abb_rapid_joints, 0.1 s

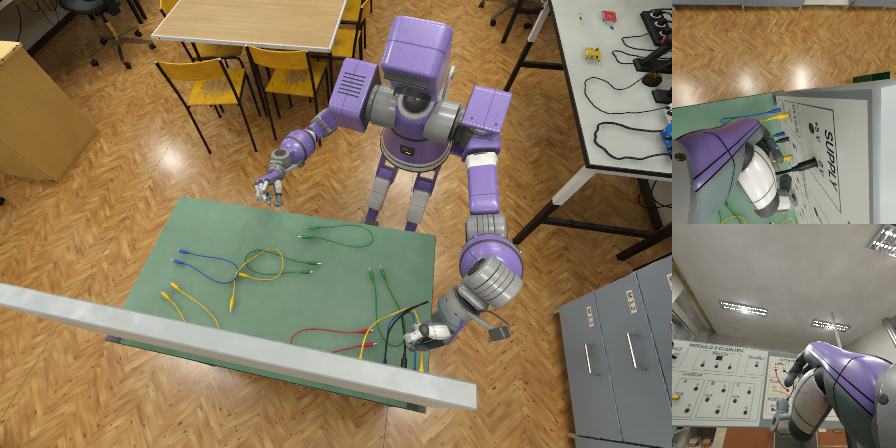R joints -2 30 29 123 -45 19 116, 448 -316 181, 81 51 -30, 47 -24 85, 10, tips 18 29 106, 18 65 108, 7 43 74, -10 40 66. L joints 102 19 -16 64 46 -103 143, 709 182 330, 65 -69 -30, 6 -35 93, 10, tips 18 -29 107, 17 -65 108, 6 -43 74, -10 -40 66. Torso joints 434. Base. Camera 844 119 1018, -43 -23 -87, -41 91 -4
T_ROB_R: MoveAbsJ [-2.0,30.3,28.6,123.0,-44.6,19.4,115.8], vmax, fine, tool0;
T_ROB_R: g_MoveTo 9.9;
T_ROB_R: Set_thumb [17.8,29.2,106.4];
T_ROB_R: Set_index [17.6,64.6,107.6];
T_ROB_R: Set_middle [6.6,43.5,74.4];
T_ROB_R: Set_ring [-10.2,40.0,65.8];
T_ROB_L: MoveAbsJ [101.8,18.9,-15.9,64.4,45.9,-102.7,142.6], vmax, fine, tool0;
T_ROB_L: g_MoveTo 9.9;
T_ROB_L: Set_thumb [17.7,-29.1,106.9];
T_ROB_L: Set_index [17.4,-65.0,108.0];
T_ROB_L: Set_middle [5.9,-43.0,74.0];
T_ROB_L: Set_ring [-9.9,-40.3,65.9];
Set_torso [433.6];
Set_base [0.0,0.0,0.0];

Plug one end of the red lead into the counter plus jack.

T_ROB_R: MoveAbsJ [3.1,15.6,21.0,126.0,-50.4,6.5,107.3], vmax, fine, tool0;
T_ROB_R: g_MoveTo 9.8;
T_ROB_R: Set_thumb [17.8,28.8,106.9];
T_ROB_R: Set_index [17.8,64.3,107.3];
T_ROB_R: Set_middle [6.6,43.2,73.7];
T_ROB_R: Set_ring [-10.2,39.8,65.8];
T_ROB_L: MoveAbsJ [97.3,24.5,-14.4,78.0,51.6,-108.7,146.8], vmax, fine, tool0;
T_ROB_L: g_MoveTo 9.6;
T_ROB_L: Set_thumb [17.8,-29.0,106.9];
T_ROB_L: Set_index [17.0,-64.8,108.0];
T_ROB_L: Set_middle [5.8,-43.2,74.3];
T_ROB_L: Set_ring [-10.0,-40.1,65.4];
Set_torso [432.6];
